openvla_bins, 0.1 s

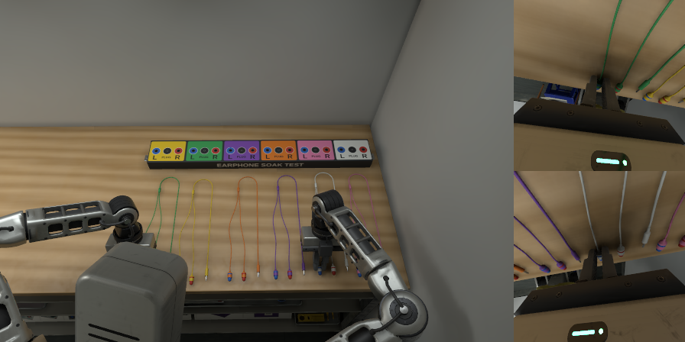R 171 256 993, 0 84 54, 100 -1 2, 11. L -318 272 978, 0 84 54, 100 -1 1, 11. Base. Camera 977, 1 -57 -82

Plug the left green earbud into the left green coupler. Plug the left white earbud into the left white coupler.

128 124 126 130 128 128 0 128 124 126 128 128 128 0 128 128 128
